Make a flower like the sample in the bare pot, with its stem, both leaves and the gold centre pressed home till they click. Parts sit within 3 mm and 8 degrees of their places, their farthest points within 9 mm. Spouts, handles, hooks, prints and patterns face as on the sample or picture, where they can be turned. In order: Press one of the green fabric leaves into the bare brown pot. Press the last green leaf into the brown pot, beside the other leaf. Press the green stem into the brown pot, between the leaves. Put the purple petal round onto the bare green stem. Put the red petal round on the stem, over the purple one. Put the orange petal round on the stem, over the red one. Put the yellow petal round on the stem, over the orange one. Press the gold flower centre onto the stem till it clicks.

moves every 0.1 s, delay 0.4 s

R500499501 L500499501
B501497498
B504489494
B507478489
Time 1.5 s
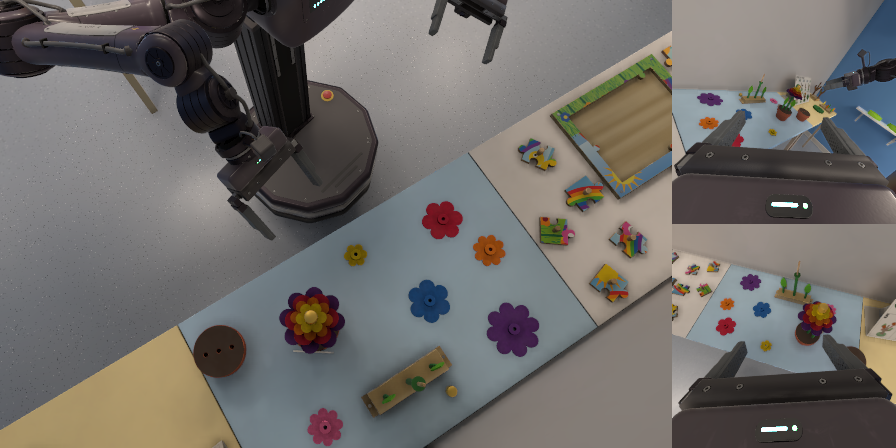C575 R481697308550573454439492421110e378664364 L555701388469513406410463524110e553745499

B511468483
L495500496 B514459478
B516451474
B517445472
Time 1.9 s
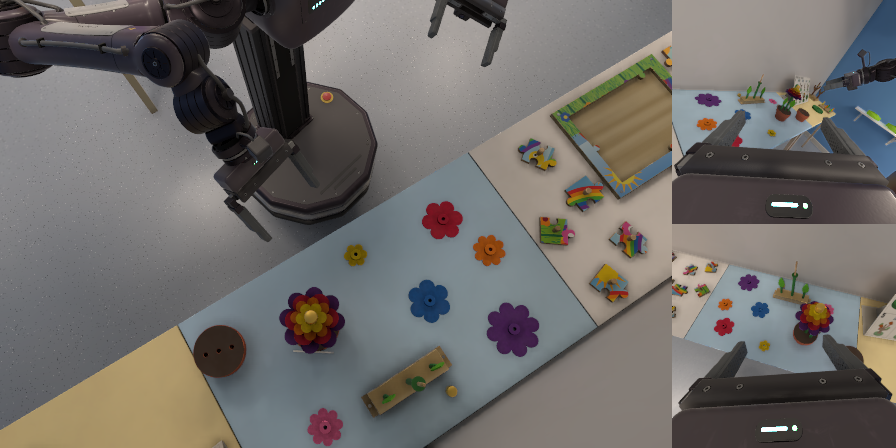C575 R479696306549573453438491422110e377664363 L554701385468512406411462525110e553745497

B518442470
R498499502 B518441469
B518442469
B518445470
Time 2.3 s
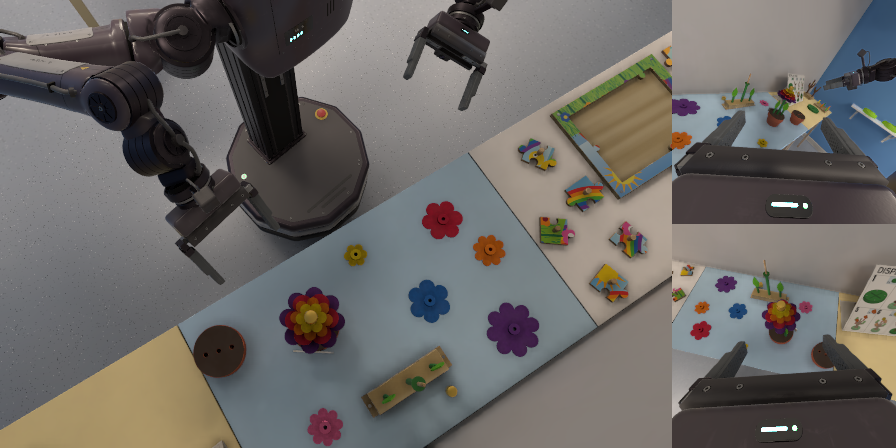C575 R460697287546573450432492427110e364664353 L540701360462513408413462531110e548745475

B516449473
B514456477
B512464481
B509474486
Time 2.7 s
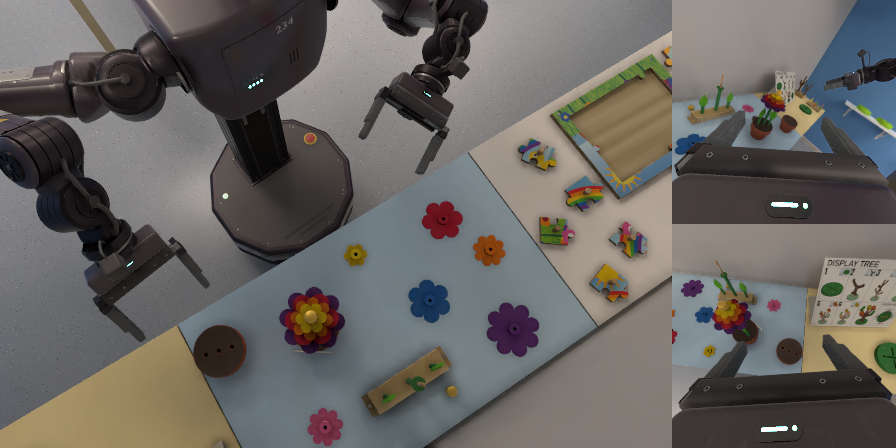C575 R432697265541573446426492433110e343664340 L518701330453513412416463539110e538745444

B505484491
hold
hold
hold
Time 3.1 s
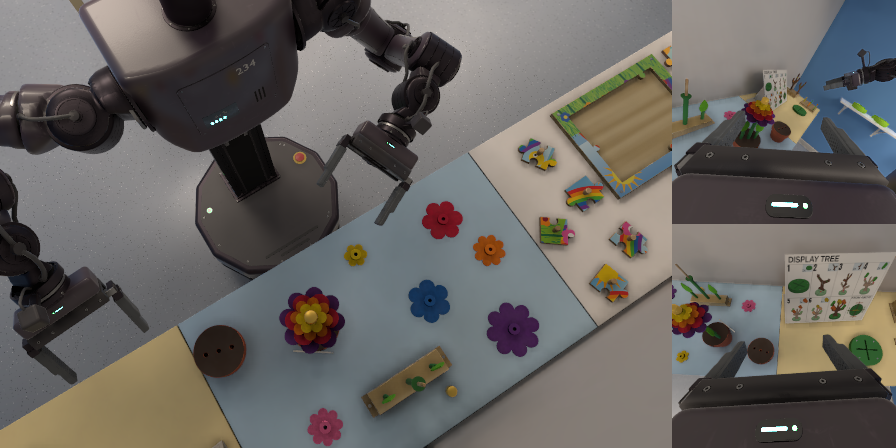C575 R412697251538573443422492438110e327664331 L503701311448513416419463544110e528745421

hold
hold
hold
hold
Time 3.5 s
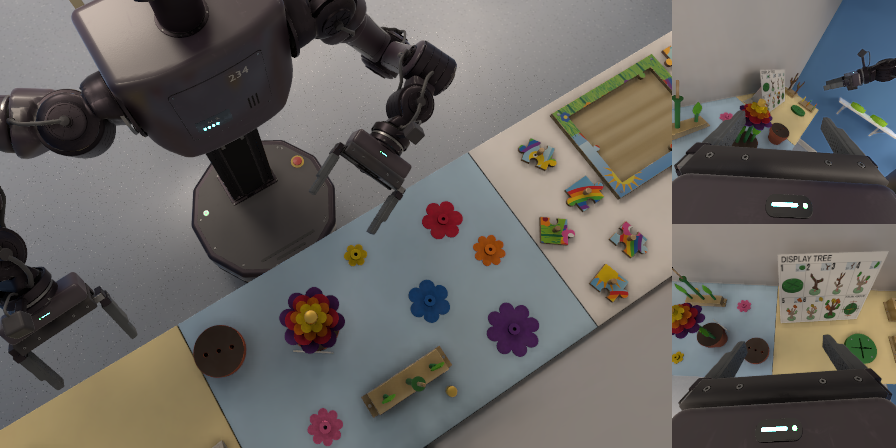C575 R409697250537573443421492439110e323664329 L500701308447513416419462546110e526745416

hold
hold
hold
L505506496500499499460
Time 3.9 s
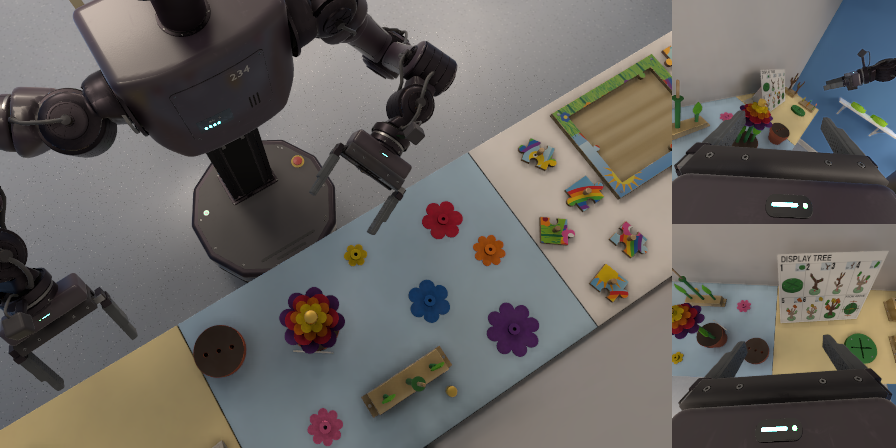C575 R408697249537573443421492439110e323664329 L500701307447513416419463546110e527745416

L510513491501499497460
L518521484502498495460
L524528478502497493500
L528533475502497491500
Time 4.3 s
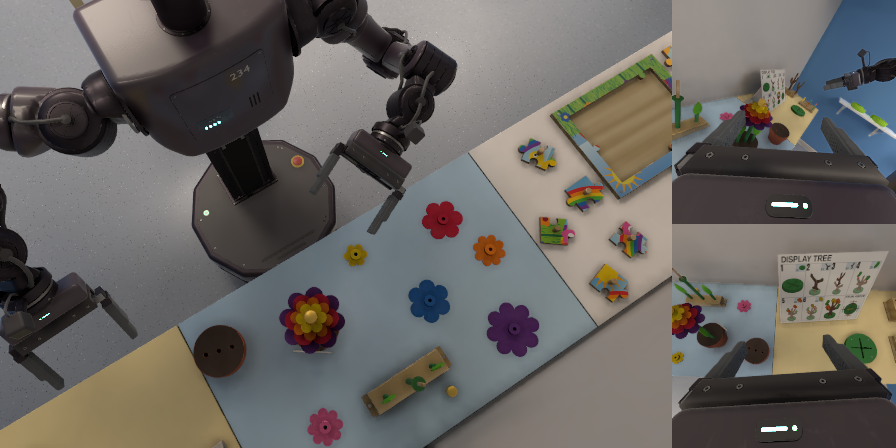C575 R408697249537573443421492439110e323664329 L500701308447513416419463546110e526745416

L530536474503497491460
L530536473503496491460e508498486
L530536472503496491464e507498484
L529536473504497491500e509496483
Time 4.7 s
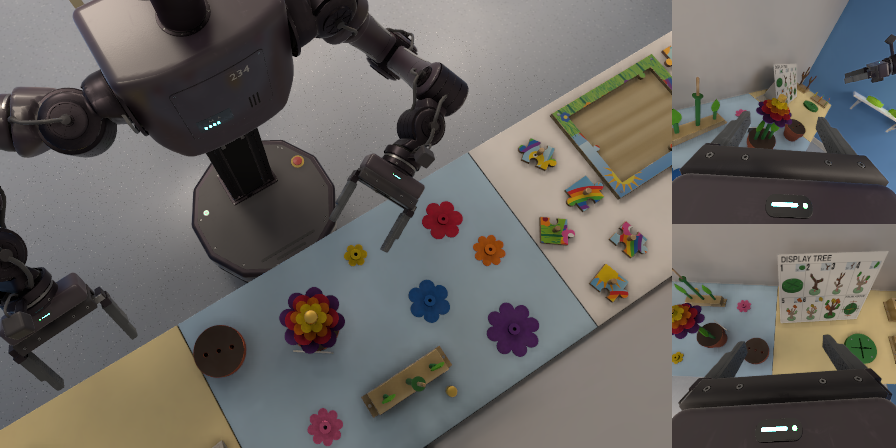C575 R408697249537573443421492439110e323664329 L508712299451519415415469542088e529744415

L530536473504497491500e510496482
L530536473504497492500e509496480
L530536473504497492500e508495479
L530535473504498492500e508494477
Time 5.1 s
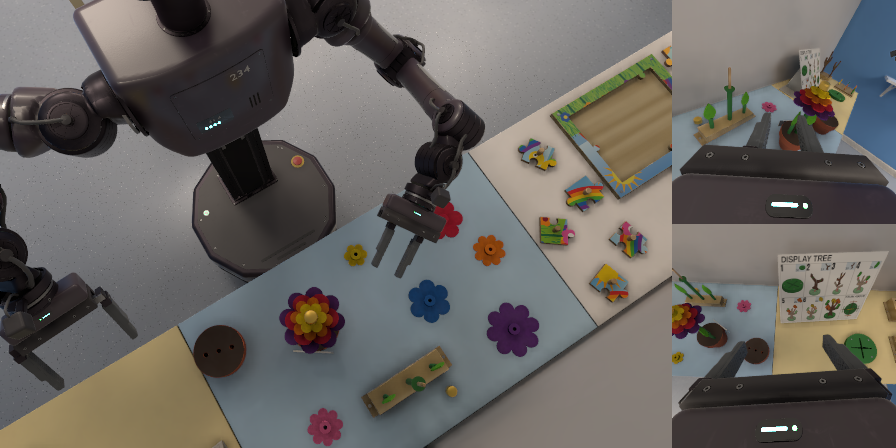C575 R408697249537573443421492439110e323664329 L522728286458530414409479537030e533743409

L530536473504498492500e508494475
L529536472504498492500e507493473
L528535472504498492500e505492470
L523532472504498494500e502492469
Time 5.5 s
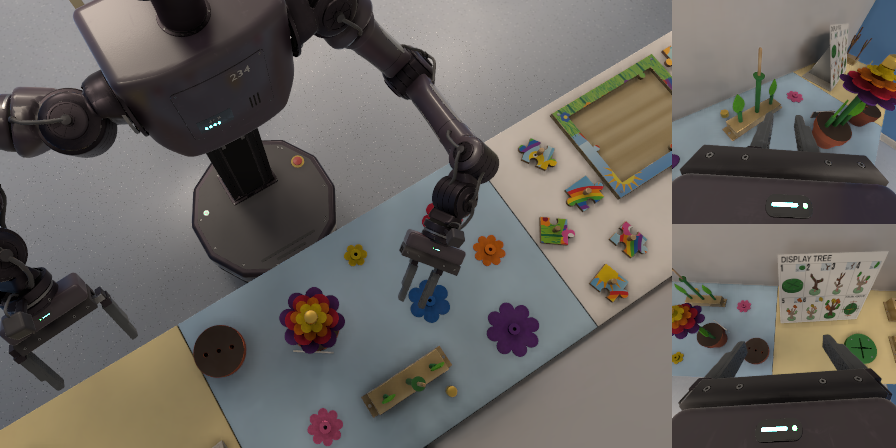C575 R408697249537573443421492439110e323663329 L535745274465540415406488533030e537741401

L516529473503498495500e500493469
L508521479502499497500
L501512487
L499504494500499499500
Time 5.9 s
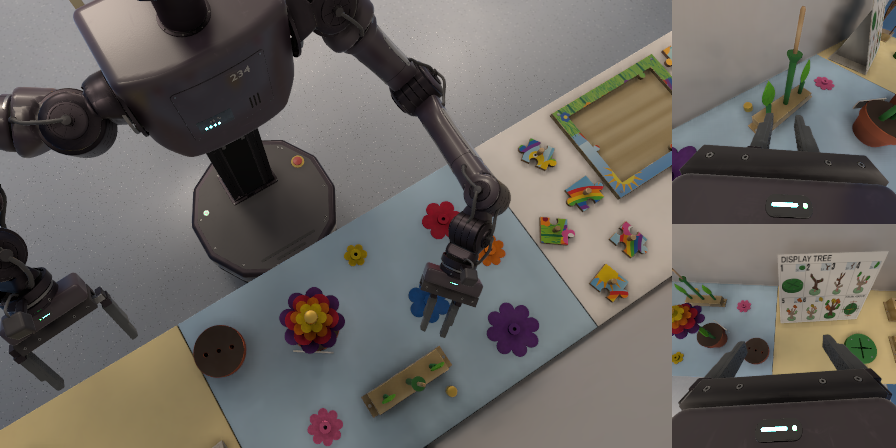C575 R408697249537573443421492439110e323664329 L548761261472549417405497530030e540738389

L499501498
hold
hold
hold
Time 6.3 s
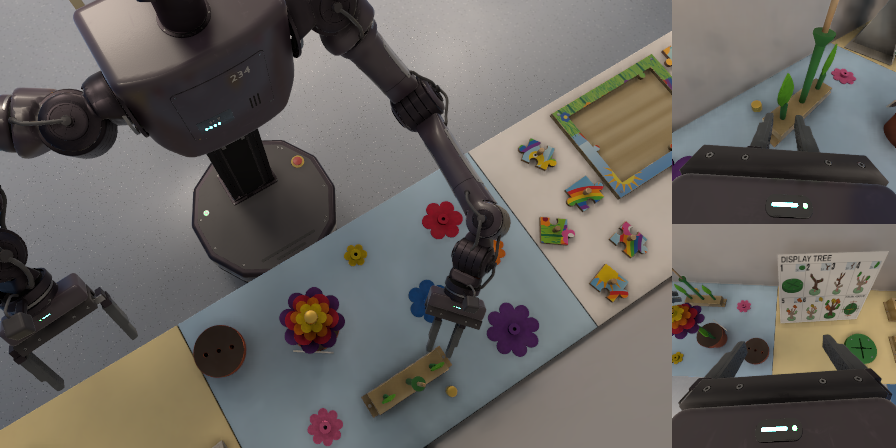C575 R408697249537573443421492439110e323664330 L551770253475552419404500529030e540735379

hold
hold
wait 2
L500498502
hold
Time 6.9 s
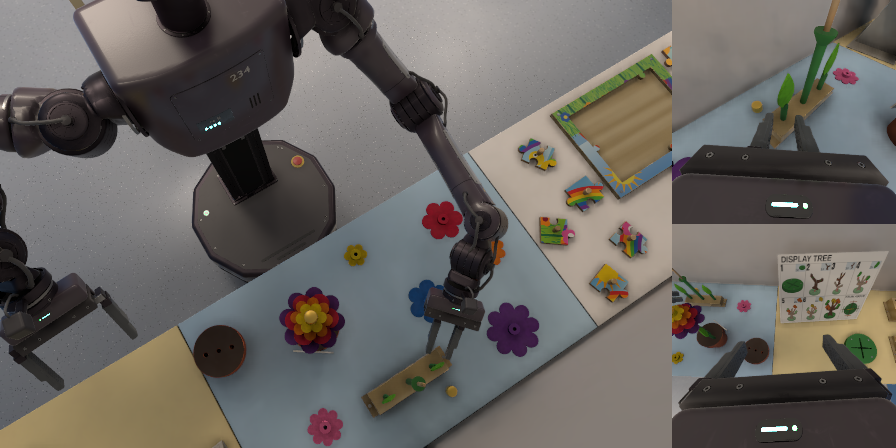C575 R408697249537573443421492439110e323664330 L551770252476552418404500528030e539735379

hold
L500499502
hold
L500500500
L499503495
L497507490
L495511487
L495511486
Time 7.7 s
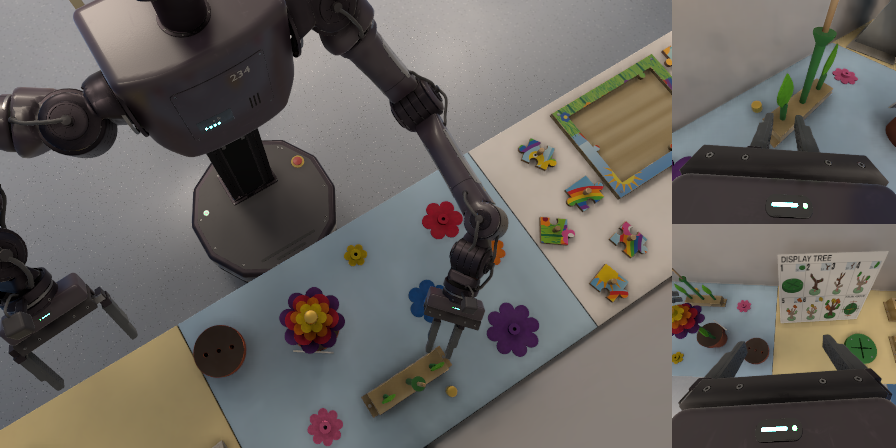C575 R408697249537573443421492439110e323664330 L551769253476552418404500528030e539736379

L497507489
L498504494
L499501498
hold
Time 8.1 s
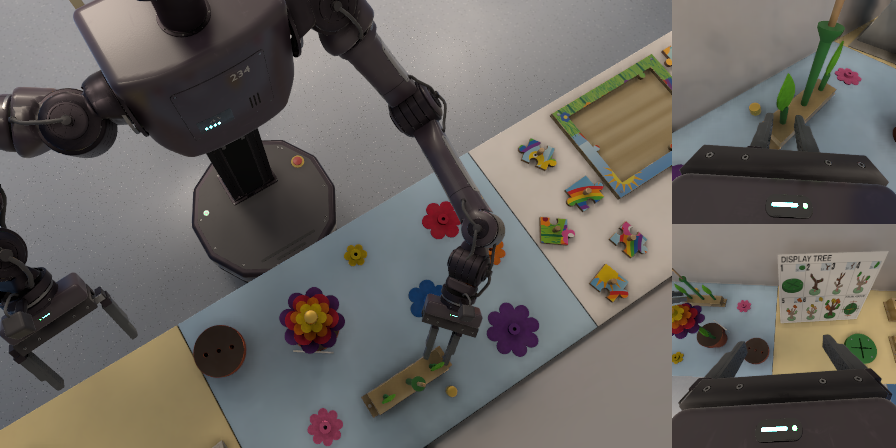C575 R408697249537573443421492439110e323664330 L549773249476552418404500529030e538735375

hold
L500499502500500501470
hold
hold
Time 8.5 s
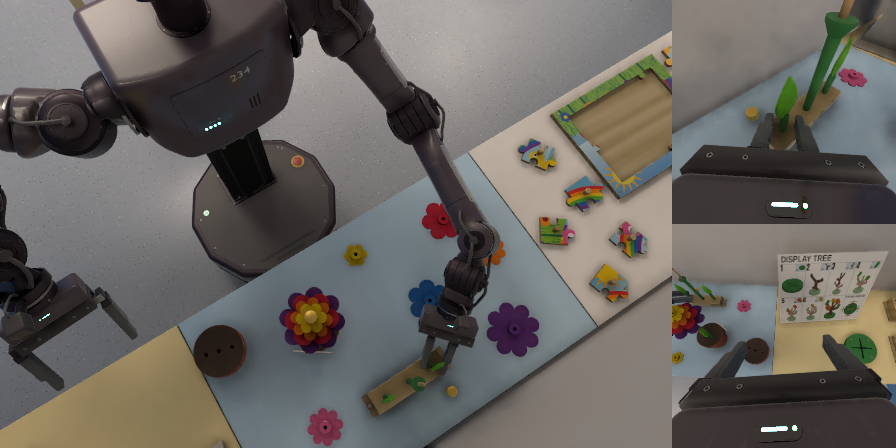C575 R408697249537573443421492439110e323664330 L548775245476552418404500529030e537734371

hold
hold
hold
hold
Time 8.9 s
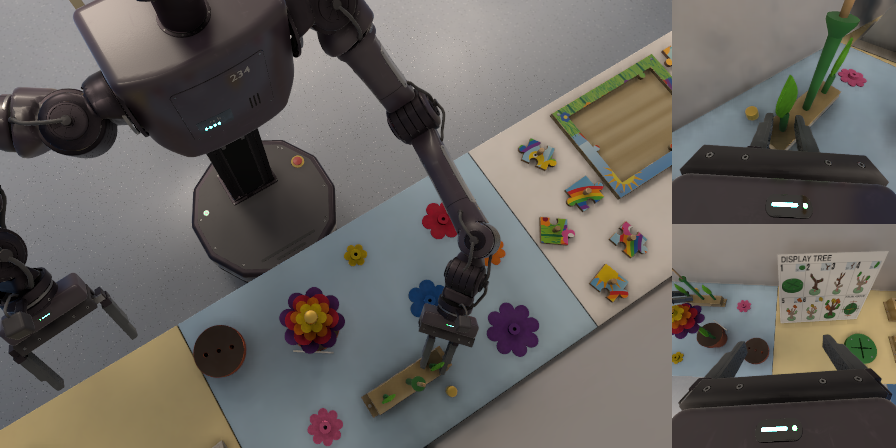C575 R408697249537573443421492439110e323664330 L548775245475552418404500528030e537734371

hold
L500499501
L500493501
L500487501
L501483501
L499483502
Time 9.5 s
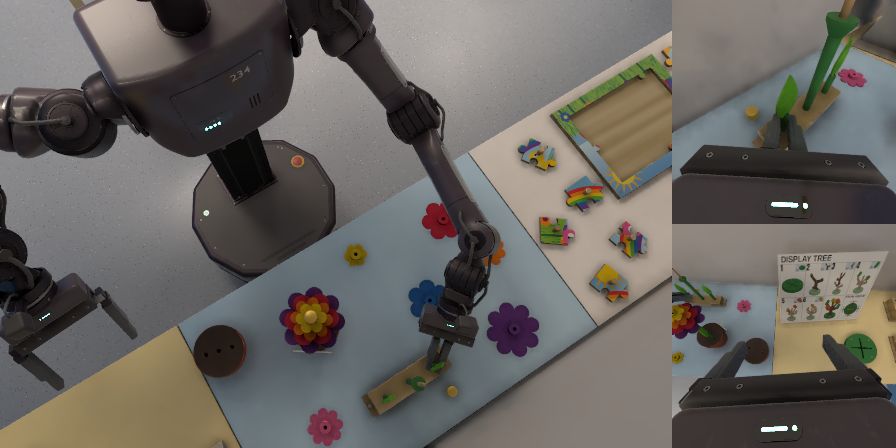C575 R408697249537573443421492439110e323664330 L548775245476552418404500528009e537734371

L494484507
L487486514e497510514
L477488523500499500500e493516525
L468489531500498500500e491518533
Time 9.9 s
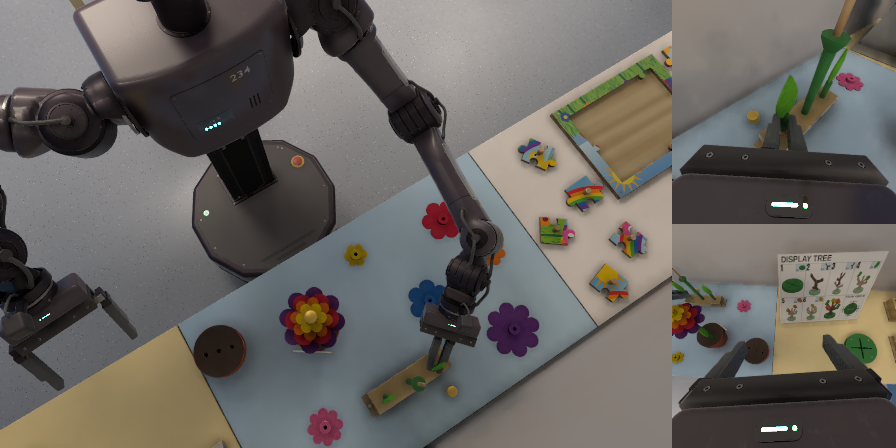C575 R408697249537573443421492439110e323664330 L548772245476552418404500528009e538733371

L463489535500498500500e490517537
L461489537501497500500e489515536
L460490537501497500500e488513535
L461490536500497500500e488510534
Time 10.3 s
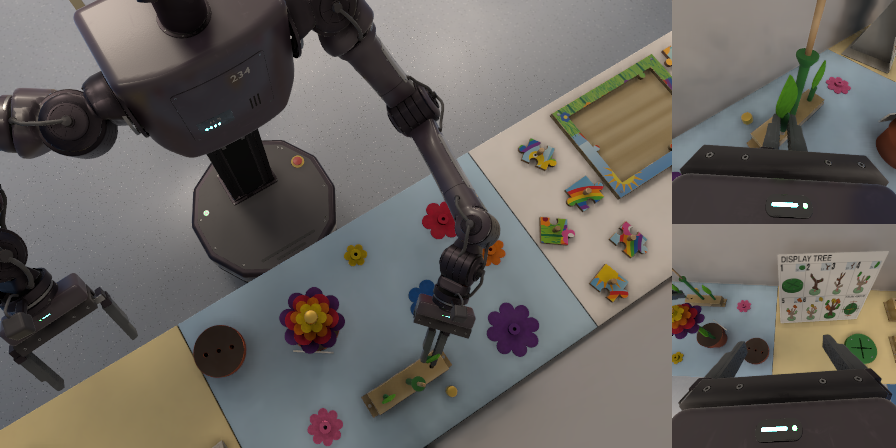C575 R408697249537573443421492439110e323664330 L544765249476552418404500528009e537737378

L461490536500496500500e487508533
L460489536501496500500e486506532
L458490534501496500500e484504529
L457491531500496500500e483504527
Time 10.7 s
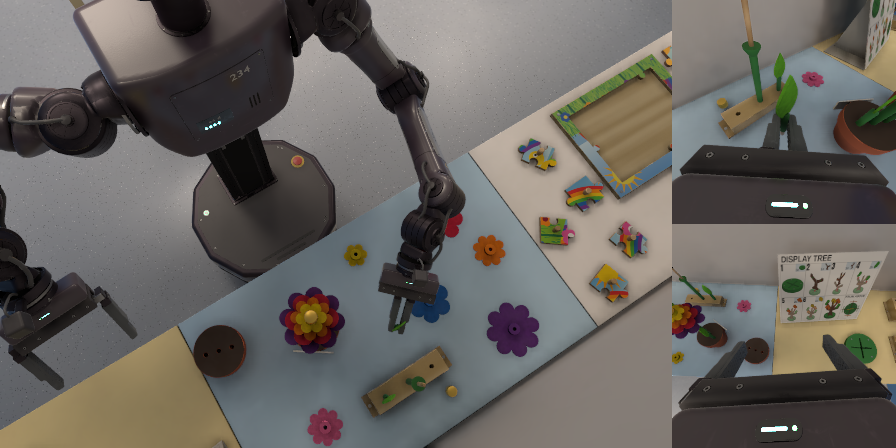C575 R408697249537573443421492439110e323664330 L526760266480554418403500523009e532744395

L455492526500496500500e481505523
L452492520500497500500e480505517
L452494509499497500500e483505506
L453496500
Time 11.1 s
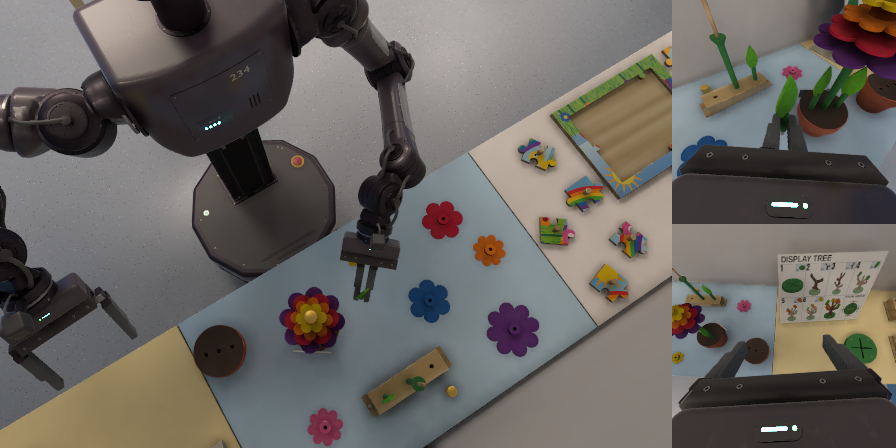C575 R408697249537573443421492439110e323663329 L508756281486555417401500517009e526747410

L455498490499498500500e506505468
L456498479499497501500e518501442
L457499471499497501500e518495426
L459499466499498500500e510490423
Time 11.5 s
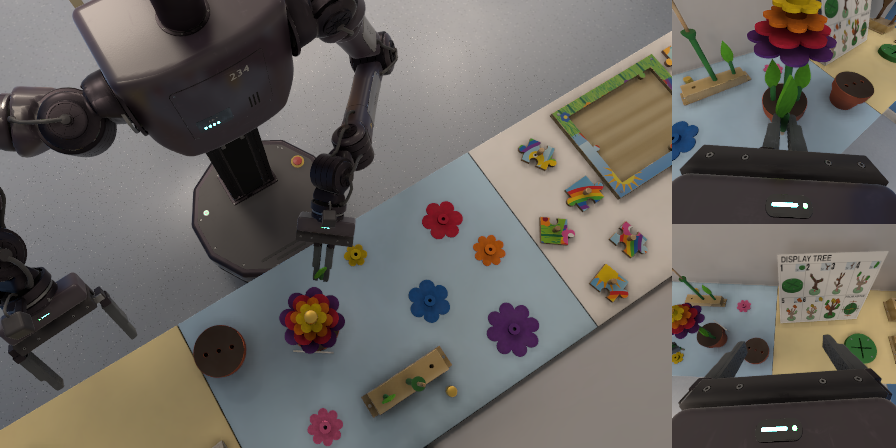C575 R408697249537573443421492439110e323663329 L487753289490554417401500512009e518749417

L462500464499498500500e500486428
L463499462e491484436
L465500463500499500500e485484446
L469503466500499500500e478488458
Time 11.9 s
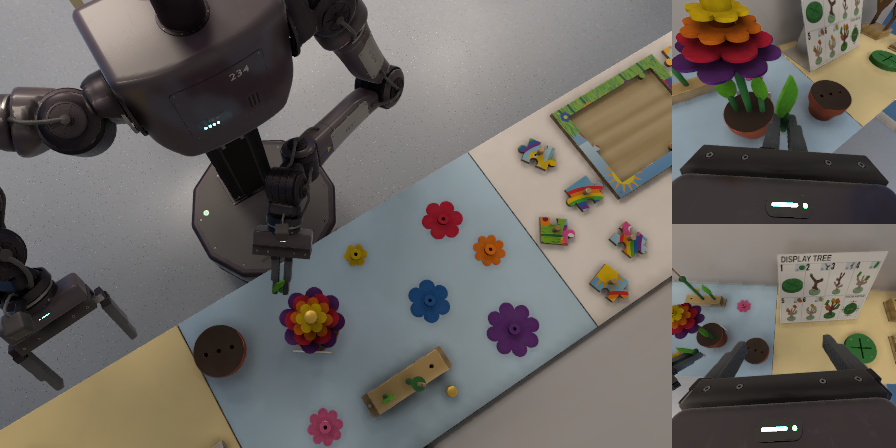C575 R408697249537573443421492439110e323664329 L468752280493553416400500508009e523749395

L477506475499499501500
L486507486
L494506494
L498503499
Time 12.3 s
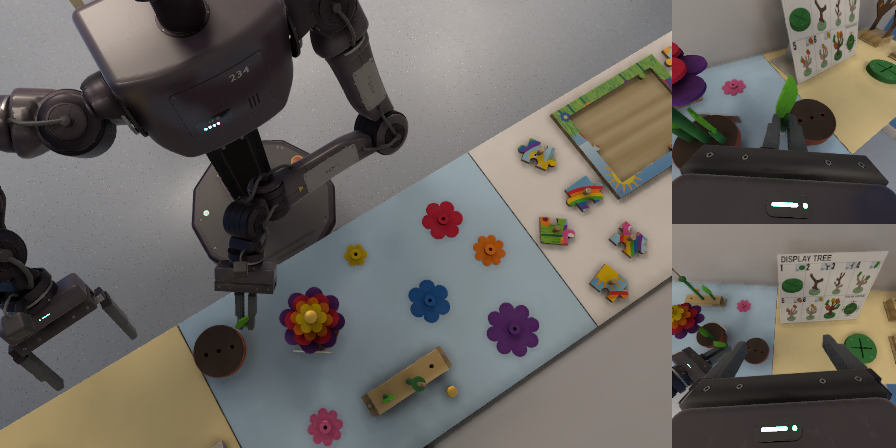C575 R408697249537573443421492439110e323664329 L452753263496553415400501505009e521742366

L500501501
hold
hold
L500499501
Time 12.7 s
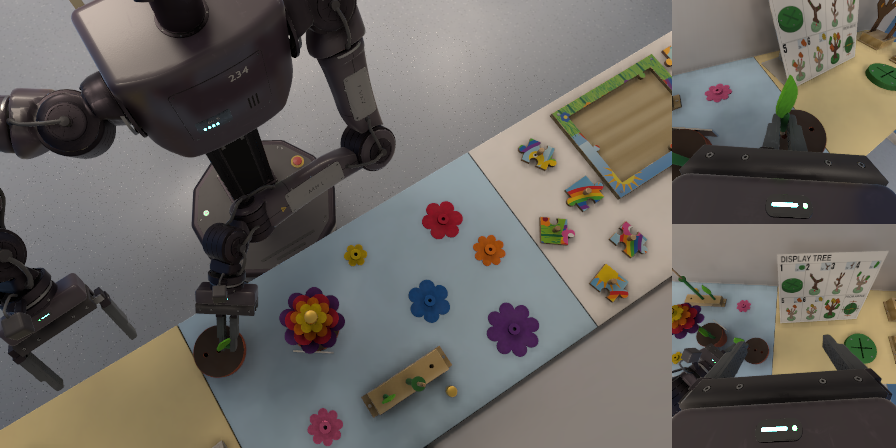C575 R408697249537573443421492439110e323664329 L444756254496552415400500504009e514741358

hold
hold
hold
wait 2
L499501501500502500500
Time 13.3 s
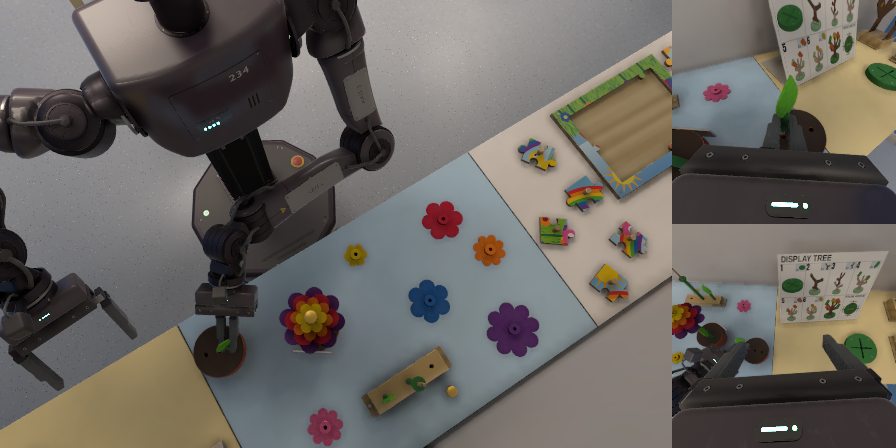C575 R408697249537573443421492439110e323664329 L444757254496552415400500504009e514741358

L498503501500503500500
L499505501500503500500
L500507501
L500508501
L500507502
L500508501
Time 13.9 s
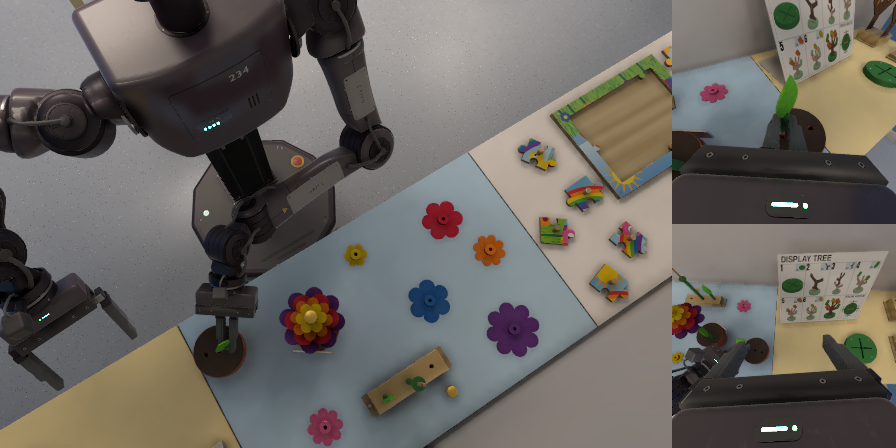C575 R408697249537573443421492439110e323664329 L444758254494552415400500507009e514741359

L500508500
L500507501
L501507501
L501508501
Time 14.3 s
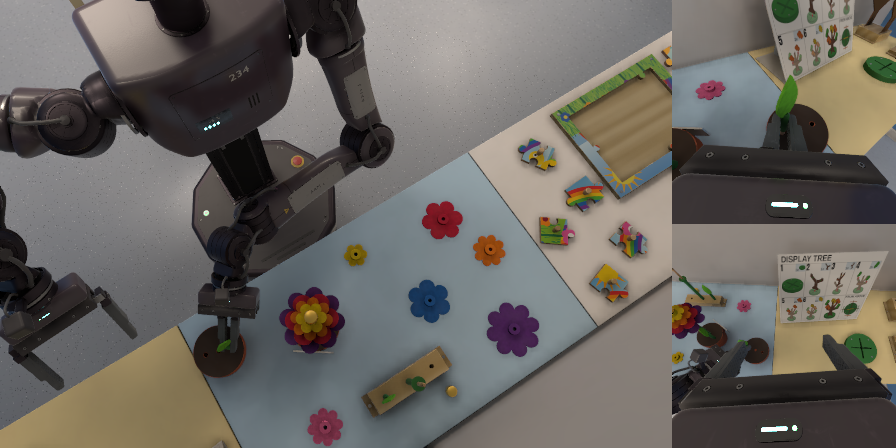C575 R408697249537573443421492439110e323664329 L444761254493553415400500508009e514742360

L501510501
hold
L500510501
hold
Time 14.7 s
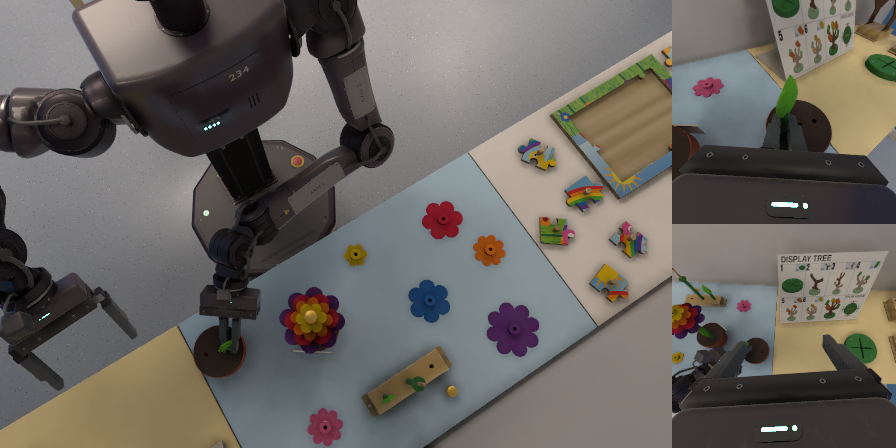C575 R408697249537573443421492439110e323663329 L444764254493552415400500508009e514742361

hold
L500507501
L500504501
L500501501
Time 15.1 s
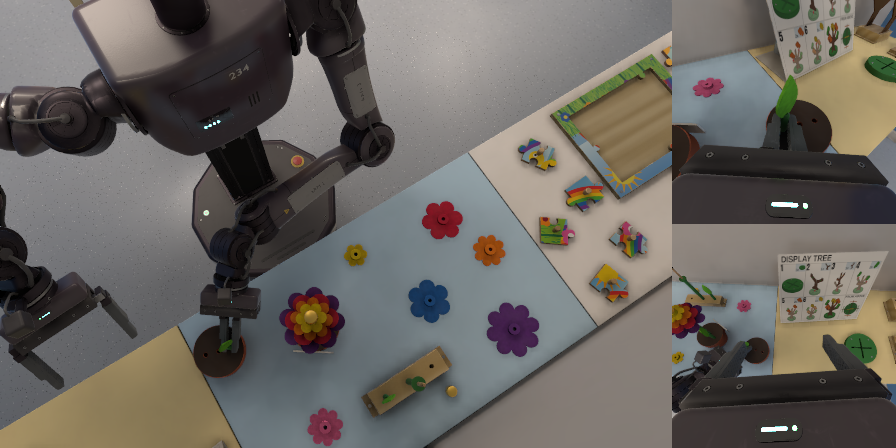C575 R408697249537573443421492439110e323663329 L444764254493551414400499508009e514742361

L500499501e497503502
L500498501
hold
hold
hold
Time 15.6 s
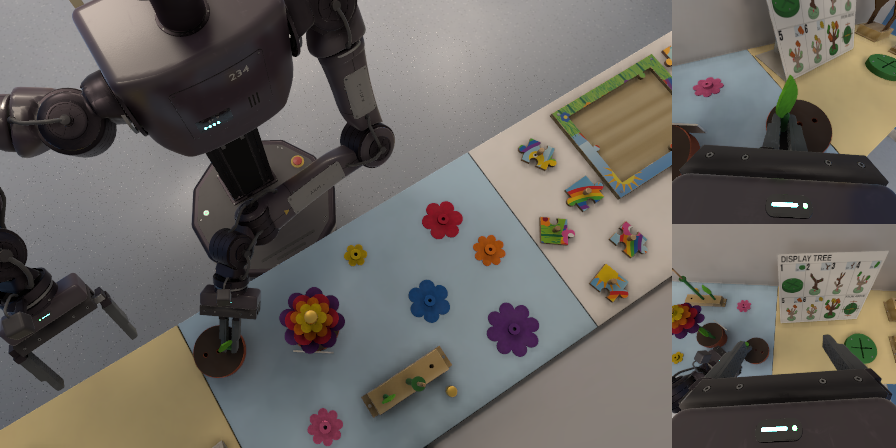C575 R408697249537573443421492439110e323664329 L444764254493552415400500508009e514742360

L500498501500500500514
hold
hold
hold
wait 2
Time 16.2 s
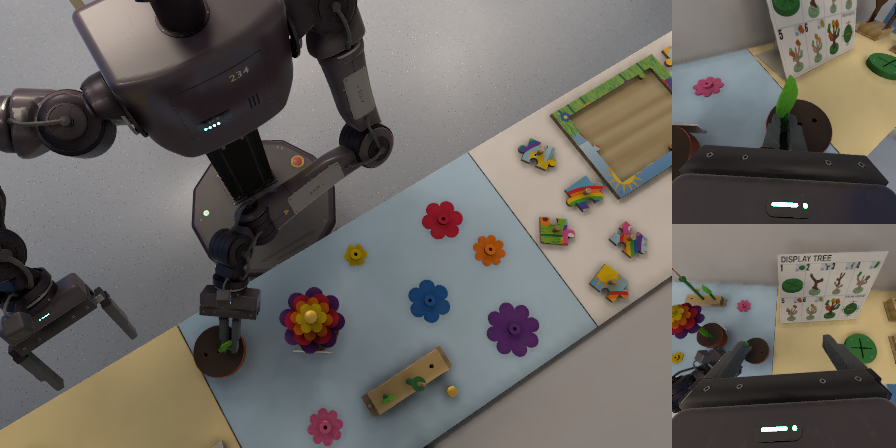C575 R408697249537573443421492439110e323664329 L444764254493553415400500508009e514743361

R504502500500498500460 L501497506
R511506498499496499460 L502492513
R520512494498492498460 L502488518
R531518491498487498460 L503486520
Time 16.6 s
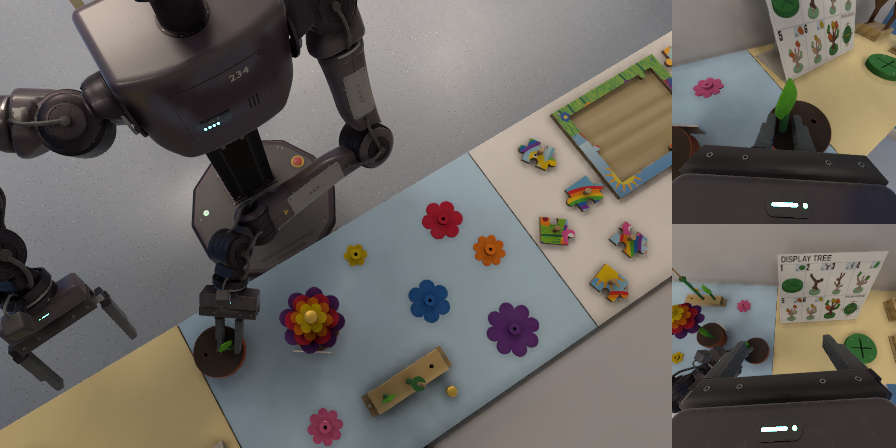C575 R408697249537573443421492439110e323664329 L444764254493553415400500508023e514743361

R538524488498484497460 L511487521500497500500
R543527487498484496460 L523491523501492500500
R545528487498484496460 L535494524501487500500e524482494
R546529488498484496500 L545496526501484500500
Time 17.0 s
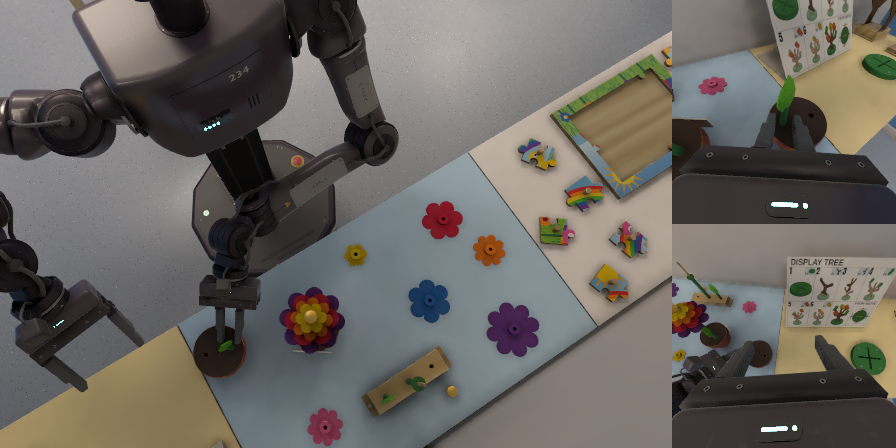C575 R414701247543572445427492432080e323665326 L444760260493553415400500508023e516742362

R545529489498486496500 L552498526502482500500
R545528490498488497500 L556499525502482500500
R545528491499490497500 L556500524502484500500
R545529492499491497500 L557500522501486500500
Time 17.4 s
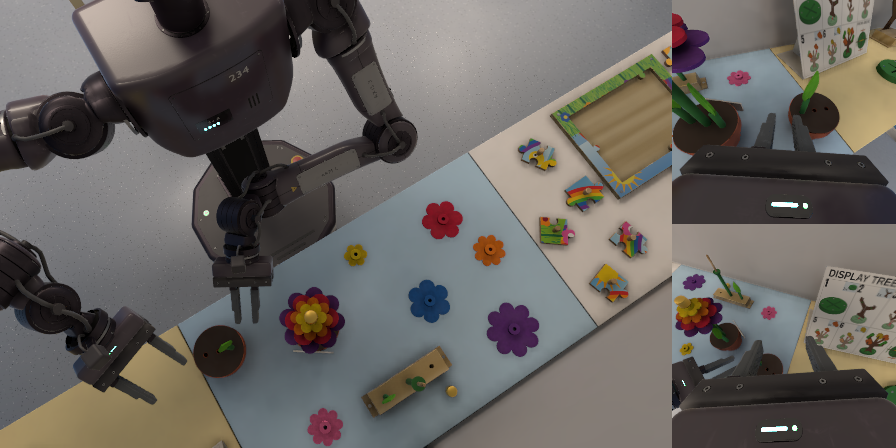C575 R433713240559568456445494417054e327670310 L456756269504554416400500495023e525737361

R545529493499493497500 L557501521501487500500
R545528494500494497500 L556501520501489500500e525489526
R545529495500494498500 L556501520501490500500e522503540
R545528494500493498500 L555501519501491500500e519516556
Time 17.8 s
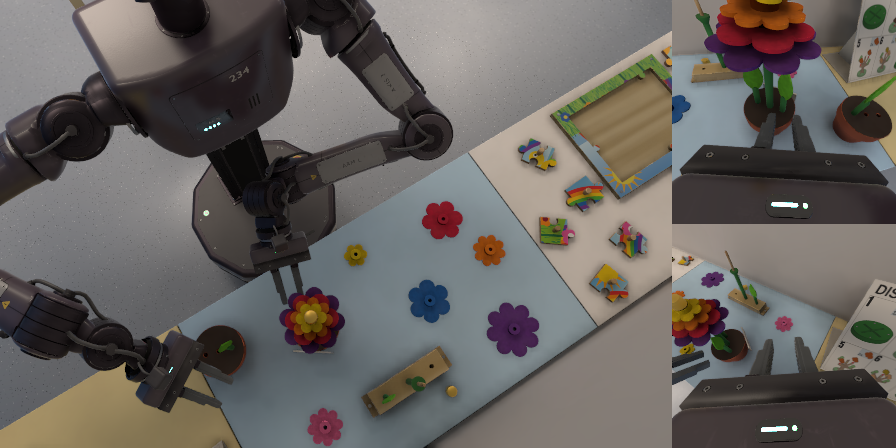C575 R453727235569564467460495408030e336683293 L479756280524556421404500471023e540719355

R546528495500491497500 L553501517500492500500e512526569
R546528496500489496500 L550501516500493500500e502528574
R544527496500486496500 L542501514500495499500e496520564
R541526497500484496500 L530500510499497499500e494511546
